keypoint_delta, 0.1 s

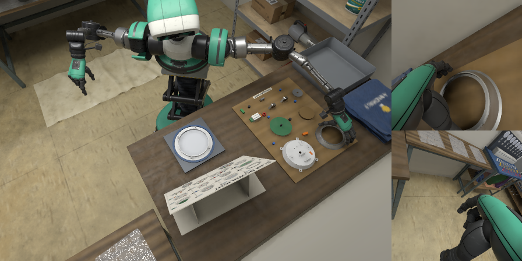R -540 857 751, 0 100 0, -17 0 -99, 55, tips 15 -1 125, 15 94 125, 6 43 74, -10 40 66, -22 39 60. L 647 1035 563, 0 100 0, -70 0 72, 96, tips 15 27 114, 21 -120 115, 4 -121 116, -12 -121 112, -28 -117 92. Base. Camera 1870, -3 87 50, 100 3 0

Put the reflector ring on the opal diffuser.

R500500500499500495501500504t500500500i500500501m500500500r500500500l500500500 L500506500t501500500i500500500m500500500r500500500l500499500 B500500500
